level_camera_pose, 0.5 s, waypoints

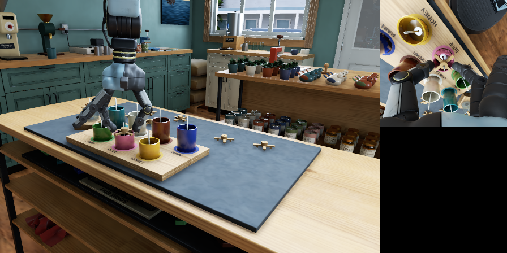R -180 267 783, -4 100 -1, -99 -5 -15, 42, tips 0 -34 176, 30 122 160, 0 31 178, -30 124 158. Camera 365, 1 32 95, 100 -3 0
R455567446496600499401495485042t500500500i500500500m500500500r500500500

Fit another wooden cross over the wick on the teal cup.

R455563446496600499401496485041i500503498
